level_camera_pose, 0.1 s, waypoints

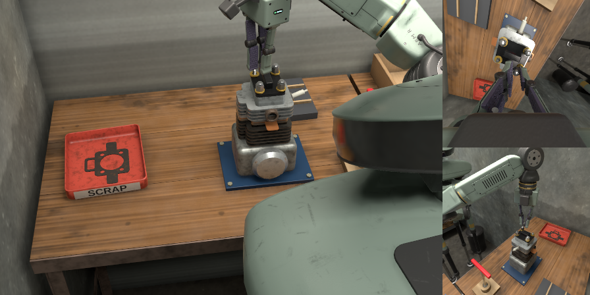R 67 570 886, 0 100 -1, 49 -1 -87, 13. Base. Camera 846, -1 66 75, 100 2 0
R517643471500600499549499413013 B500500500

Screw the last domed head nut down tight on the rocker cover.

R514645480500600500573500431007
